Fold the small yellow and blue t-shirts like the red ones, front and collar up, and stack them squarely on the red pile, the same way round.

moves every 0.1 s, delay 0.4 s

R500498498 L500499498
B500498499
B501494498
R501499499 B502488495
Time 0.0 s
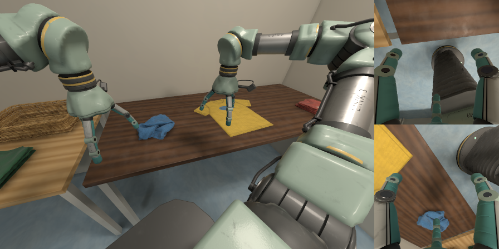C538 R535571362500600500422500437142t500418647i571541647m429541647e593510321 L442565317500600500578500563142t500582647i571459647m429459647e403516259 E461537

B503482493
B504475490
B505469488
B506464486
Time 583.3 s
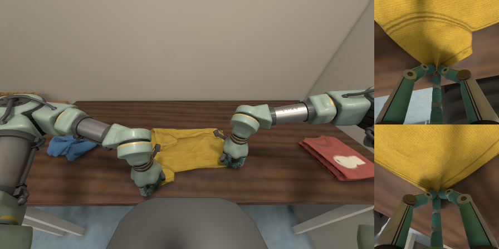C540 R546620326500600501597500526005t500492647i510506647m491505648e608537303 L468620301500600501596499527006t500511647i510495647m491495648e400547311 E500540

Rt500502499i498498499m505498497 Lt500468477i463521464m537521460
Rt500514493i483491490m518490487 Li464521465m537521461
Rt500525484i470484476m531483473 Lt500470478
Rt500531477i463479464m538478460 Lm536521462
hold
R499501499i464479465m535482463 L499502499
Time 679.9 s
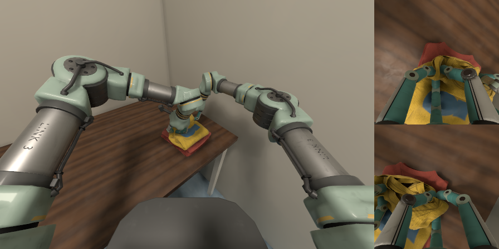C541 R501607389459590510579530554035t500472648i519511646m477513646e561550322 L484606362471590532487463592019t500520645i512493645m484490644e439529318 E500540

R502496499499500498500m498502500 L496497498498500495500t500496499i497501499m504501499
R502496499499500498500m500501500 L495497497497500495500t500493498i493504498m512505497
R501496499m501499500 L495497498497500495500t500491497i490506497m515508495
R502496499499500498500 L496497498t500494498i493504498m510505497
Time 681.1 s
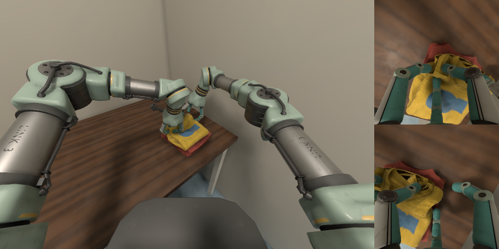C541 R503604391464593507581527552072t500456646i538522647m462522646e553548322 L481605361483595526482471594024t500521645i518490645m484491645e429531317 E500540

hold
hold
Li501500501
hold
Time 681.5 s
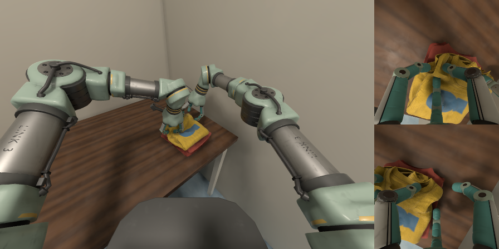C541 R503604391466594506581526552072t500456646i538522647m462522646e550548322 L481605361483595526482471594027t500522646i519489646m483490645e429531317 E500540

hold
R500497497 L500498499
R500495497 L500497499t500504500i503498500m496497501
R501492496 L500496499t500512501i510494501m488493502
R502491495 L500496498t500518500i514491500m483490501
R503489495 L500495498t500515500i512493500m485491500
R502488495 L500495499
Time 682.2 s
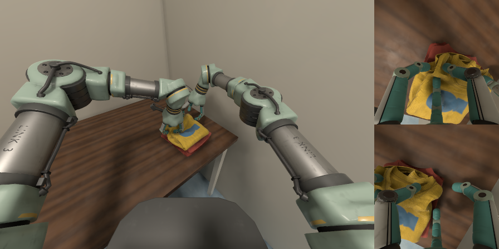C541 R503603391466594505581526552072t500456646i538522647m462522646e549547322 L481604361483595526482471594028t500523646i521488647m482490646e429531317 E500540

R503487494 L500493499
R503486493 L500492499i502499500m498499500
R504484493 L500489499
R504482493 L500486499
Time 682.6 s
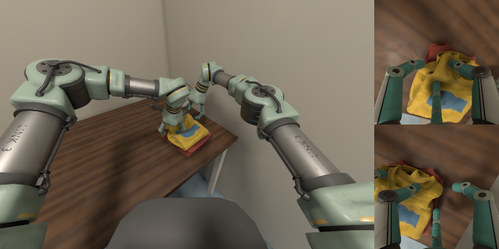C541 R504600391466594506581526552072t500456646i538522647m462522646e551545322 L481603361483595526482471594063t500541647i534480647m466480647e429530317 E500540

R503482492 L499483498
R502482491 L497480496
R504479486 L493475493
R506476481 L490471490
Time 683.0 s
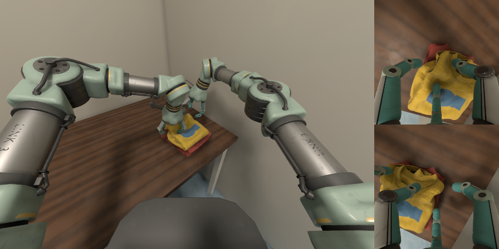C541 R505596390466594506581526552072t500456646i538522647m462522646e554542321 L481601361483595526482471594068t500542647i536479647m464479647e429528316 E500540

R508474479500503499500 L487471488499502499500
R508477479499507499500 L486473487499505498500
R508482481499512498500 L485479488499508497500
R507486484499516498500 L485484489498511497500
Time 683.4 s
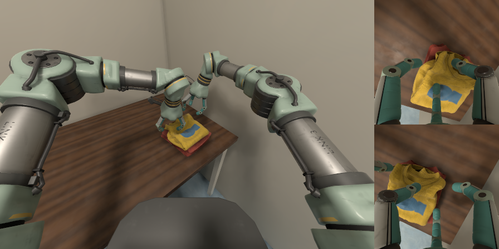C541 R506589387466594505581526552072t500456646i538522647m462522646e559537320 L479594360483595526482471594068t500542647i536479647m464479647e426523314 E500540

R506488485499518497500 L484487489498512497500
R507489485498519497500 L483488488498513497500
R507489484498519497500 L481488485498513496500
R509489484498519497500 L478488484498513496500
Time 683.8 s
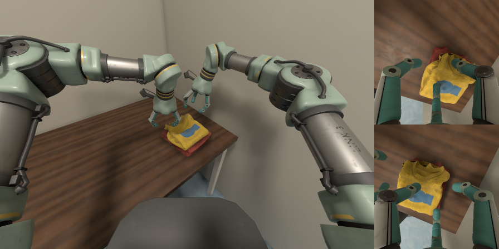C541 R508582381469595508586525544072t500456646i538522647m462522646e568531318 L474586356487596526488473595068t500542647i536479647m464479647e418519310 E500540

R509489483498518497500 L476488483498513496500
R510489481498518497500 L474488482498513496500
R510489481499519497500 L473488482498512496500
R510489480499519498500 L473488481498512497500
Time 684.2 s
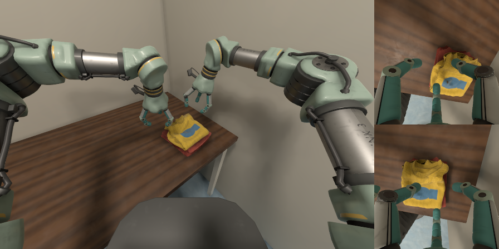C541 R511579376474596513595522523072t500456646i538522647m462522646e573526315 L469582352495597525502475597068t500542647i536479647m464479647e407518305 E500540

R510489482499517498500 L474488482498511497500
R510490484499514498500 L477490484498510497500
R508493487498511498500 L483492487498508498500
R506495490499508499500 L488494491499505499500
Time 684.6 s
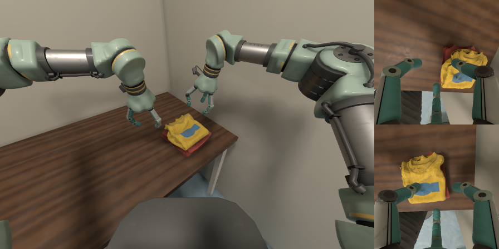C541 R514575371481597516598519501072t500456646i538522647m462522646e578521312 L460578346503597523515477596068t500542647i536479647m464479647e395519298 E500540

L494496494
L497498497500501500500
hold
hold
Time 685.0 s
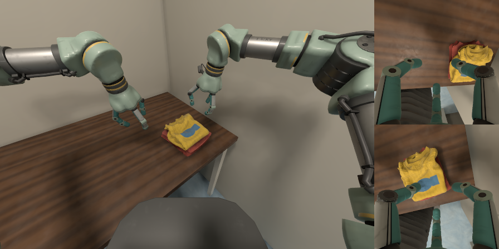C541 R517573366486597518597517485072t500456646i538522647m462522646e581517310 L452575341509597521526478594068t500542647i536479647m464479647e387520292 E500540

hold
hold
hold
R500498500 L502498499
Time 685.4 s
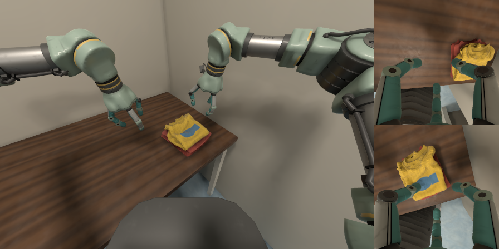C541 R518572365486597518597517482072t500456646i538522647m462522646e581517310 L451575341509597520527478594068t500542647i536479647m464479647e386520291 E500540

hold
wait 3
R499500501500498500500t500508500i493496500m507496500 L505500501500498500500t500491500i492504500m507504500
R496501504501496500500t500512500i490494500m510494500 L511502504500495500500t500488500i489506500m510506500
R493502508502493501500t500512500i490494500m510494500 L517504509500492500500t500488500i489506500m510506500
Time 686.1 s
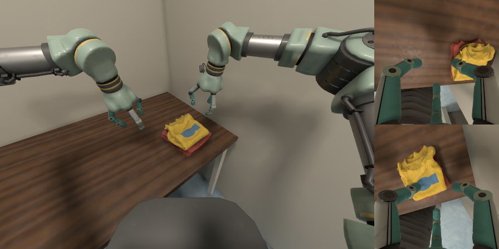C541 R518572365486597518597517482072t500456646i538522647m462522646e580517310 L451575341509598520527478594068t500542647i536479647m464479647e387520291 E500540

R490504512503491502500t500512500i489494500m510494500 L522505513499489500500t500487500i489507500m510506500
R488505514504489503500t500512500i490494500m510494500 L526506515499486499500t500489500i490506500m510506500
R487506515504487503500t500510500i490494500m510494500 L528507516499485499500t500495498i494504497m506504498
R487506515504486503500t500508497i490494496m510494496 L529508517500483499500t500485493i481511490m519511491
R487507515504485503500t500502500i497499500m502499500 L529509517500482500500t500498499i497502499m502501499
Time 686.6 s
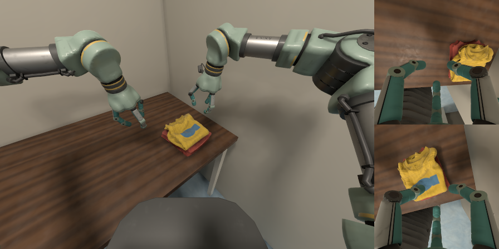C541 R516573367486597518598517486052t500467646i530517647m470517646e579518311 L454575342508598520522478595047t500531647i527484647m472484647e389520294 E500540

R487508515505484503500t500505498i493496497m507496497 L529510517500481500500t500491497i489506495m511506495
R487510514505483503500t500514494i483490491m517490491 L527510517500481500500t500506504i507496505m494497505
R488510513506483504500t500501500i498499500m502499500 L525511516500480499500t500498500i496502499m505503499
R490511512505484504500t500494503i507504504m494504504 L522511515500481499500t500506503i508495504m493496504
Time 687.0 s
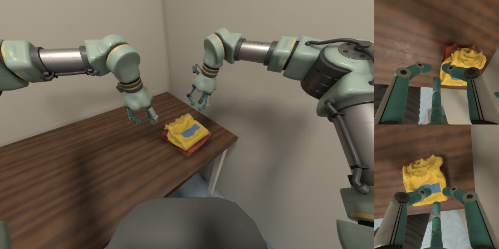C541 R512575372480596519598520501025t500480646i518510646m482510646e576522313 L463578348505598520505480598020t500519644i515492644m484491644e399520301 E500540

R490513511504488503500 L521513515500485499500m495497502
R490516511503492501500 L520514516500491500500
R490521511 L520517518500496500500
R490524511 L518519519
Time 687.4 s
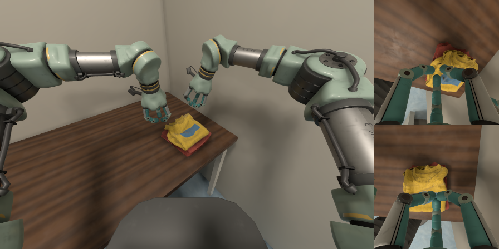C541 R506579378471594520594524524007t500487643i509505643m490505642e573528316 L473583355501598520480480596012t500516645i511494644m489494644e412522309 E500540

R492528510 L514522518
R493530508500500501500 L510525515
R496533504 L506527509
R497533502 L502529504
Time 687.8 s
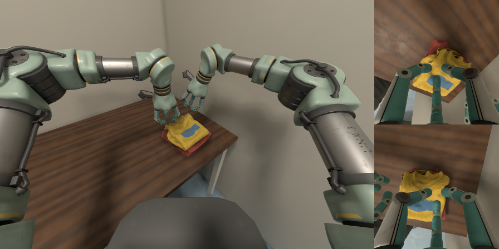C541 R503585383468593520591524534023t500480646i517510647m483510646e569534319 L480588361499598520469481593024t500520647i517490646m483490646e421526314 E500540

R499530500 L500528501
R499526499 L499525499
R500519498 L499519499
R500513498 L499514499
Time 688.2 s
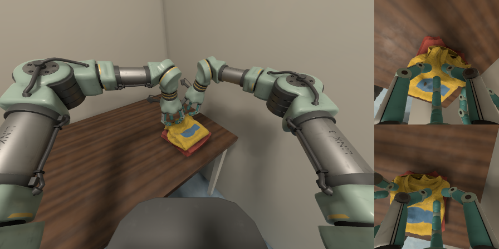C541 R501596386467592520591525534024t500480646i517510647m483510646e566541320 L483597366499598519469481593024t500520647i517490646m483490646e425532317 E500540

L500507499
Li500500501
R500500499 Li501499501
hold
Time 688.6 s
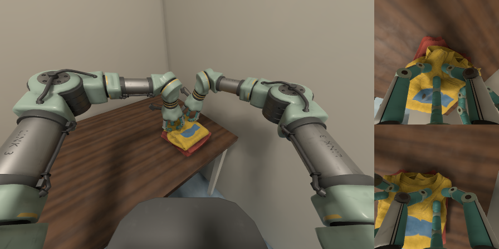C541 R500605386467592520591525534024t500480646i517510647m483510646e567546321 L483606366499598520469481593024t500520647i517490646m483490646e424537318 E500540

Li501498501m500499501
Rm499500500
L499501498
R500500499 L497500497i501498502
R499501499m499501501 L495500496
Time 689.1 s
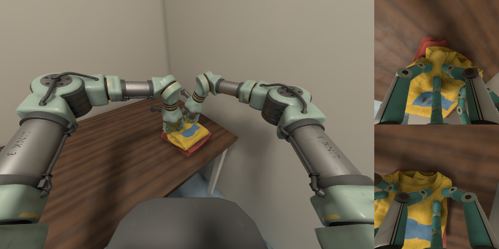C541 R500607386467592520591525534024t500480646i517510647m483510646e566546321 L483607367499598520469481593023t500520647i517491646m483491646e424538318 E500540

R499501500 L494499496i502498502
R498501500 L494500495i503497502m500498500
L493500495
R499501500m499501501 L493501495i504497501
L493501495
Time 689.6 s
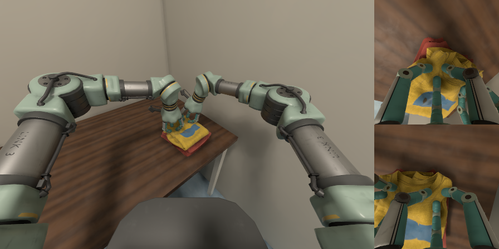C541 R500607386467592520591525534024t500480646i517510647m483510646e566547321 L482607366499598520469481593023t500520647i515491646m482491647e423538318 E500540

R499501500 L493501495
R499501500m498501501 L493501495m503498500
L492502496i502500500
R499501500 L492502496m504498499
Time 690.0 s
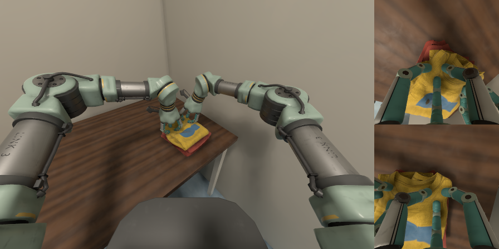C541 R500607387467592520591525534024t500480646i517510647m483510647e565547322 L480607365499598520469481593025t500520647i517489647m481490647e421538317 E500540

R499501500m498502501 L493502496i501500500
Li499501500m505498499
Lm506498499
Rm499503501 Lm507498499
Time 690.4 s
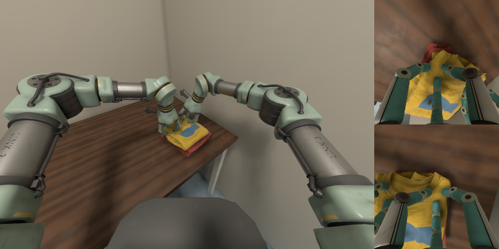C541 R499607387467592520591525534024t500480646i517510647m483509647e564547322 L478607364499598520469480593027t500520647i519489647m480490647e418538317 E500540

Li499501500m508498499
Lm509497498
Rm499504501
Lm509497498
Lm509497498
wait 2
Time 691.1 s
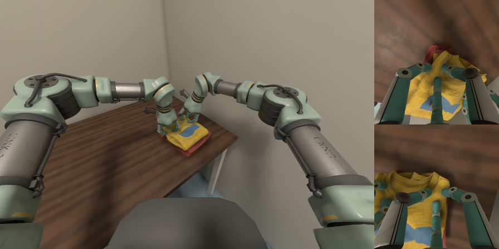C541 R499607387467592520591525534024t500480646i517510647m483509646e564547322 L477607364499598520469480593025t500520647i518490647m481490647e418538317 E500540

Lm509498498
hold
Rm498504502
R499500500
R500495499 L498495498
R500488499 L497488497
R501478497m499504501 L496477496
R503469495 L495468493m502499500
R505465491m500499499 L492464486500500500500m499500501
R507465489m501497499 L487465479m495502501
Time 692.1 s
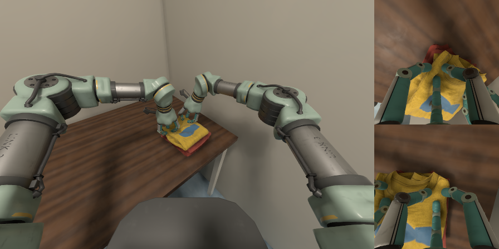C541 R499607387467592519591525534024t500480646i517510647m482510647e564546322 L477607364499598520469481593023t500520647i518490647m486489646e418537316 E500540

R508468487 L482467474m494502501
R509470486 L479470472
R510471484 L477471472
R512472483 L477473472
